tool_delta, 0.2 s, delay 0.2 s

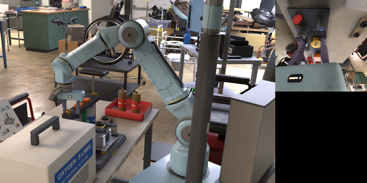R -282 497 1178, 0 100 0, -100 0 9, 45. Base. Camera 735, 1 32 95, 100 -4 0

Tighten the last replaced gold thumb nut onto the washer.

R500502493500500500501 B500500500
